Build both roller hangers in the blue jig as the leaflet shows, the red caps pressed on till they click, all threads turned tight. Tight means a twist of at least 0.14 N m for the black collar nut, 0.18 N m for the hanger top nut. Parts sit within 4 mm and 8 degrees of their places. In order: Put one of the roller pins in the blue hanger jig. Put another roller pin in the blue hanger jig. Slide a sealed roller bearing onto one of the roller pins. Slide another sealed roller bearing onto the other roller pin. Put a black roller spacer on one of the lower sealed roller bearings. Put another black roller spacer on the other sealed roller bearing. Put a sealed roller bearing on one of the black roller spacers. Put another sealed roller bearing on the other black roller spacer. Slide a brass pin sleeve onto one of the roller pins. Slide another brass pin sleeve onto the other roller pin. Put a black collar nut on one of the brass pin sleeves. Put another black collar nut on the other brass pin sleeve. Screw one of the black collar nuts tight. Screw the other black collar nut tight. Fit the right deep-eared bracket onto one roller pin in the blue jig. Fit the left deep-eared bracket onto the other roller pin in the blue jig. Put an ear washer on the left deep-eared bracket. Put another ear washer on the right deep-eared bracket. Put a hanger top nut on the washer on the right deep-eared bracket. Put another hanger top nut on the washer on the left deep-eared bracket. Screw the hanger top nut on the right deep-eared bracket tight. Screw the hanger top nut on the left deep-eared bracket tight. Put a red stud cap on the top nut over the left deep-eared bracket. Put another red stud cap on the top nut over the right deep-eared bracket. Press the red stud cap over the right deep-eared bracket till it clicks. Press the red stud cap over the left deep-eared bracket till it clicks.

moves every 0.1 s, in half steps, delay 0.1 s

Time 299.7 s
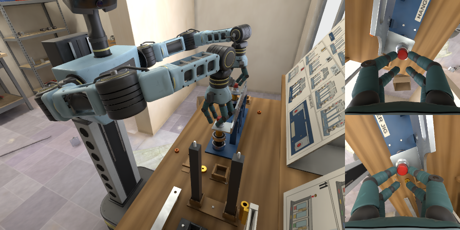C533 R531593383500600500569500427019t518482631i519518631m481516630r481487631e466541341 L569593458500600500401500512019t519517631i519482631m481487630r481515630e517551513

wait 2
Rt500501500i500498500 Lt500499500i500501500
Rt500500501i500499500 Lt500501500i500501500
Rt500498500i500502500m500502500r500498500 Lt500502500i500498500m500498500r500502500
Rt500496500i500504500m500505500r500495500 Lt500504500i500496500m500495500r500505500
Rt500494499i500507499m500506500r500490500 L498498500t500506500i500493500m500491500r500507500
Ri500505500m500506501r500491500 Li500496500m500492501r500506501
Rt500498500 Lm500494501r500504501
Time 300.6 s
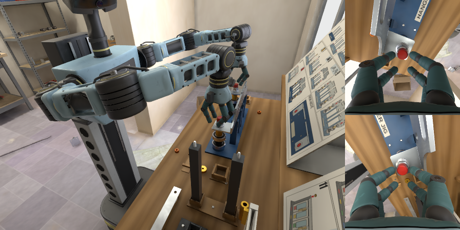C533 R531593383500600500569500427029t518477631i519523631m481520630r481481631e466540341 L569593458500600500401500512029t519523631i519477631m481481630r481520630e517551514

Rm500503501 Lr500503500
R496488499 L496488499m500498500r500502500
R496468499 L494468501
R477446503 L481446512
